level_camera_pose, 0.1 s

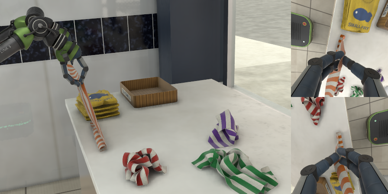R -269 350 1330, 20 98 7, -96 21 -17, 0, tips 0 -9 145, 12 3 146, -12 4 145. L -355 333 1592, 20 98 7, 87 -21 44, 0, tips 0 10 144, 12 1 145, -12 -1 146. Base. Camera 644, -2 30 95, 100 5 0
R433588583520598507404521483000t500500500i500500500m500500500 L411583648520598507587479544000t500500500i500500500m500500500 B500500500

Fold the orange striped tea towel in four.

R431580582524597505405525483000t500523486i500481490m500484491 L409575647523597510587475542000t500480489i500515492m500517491
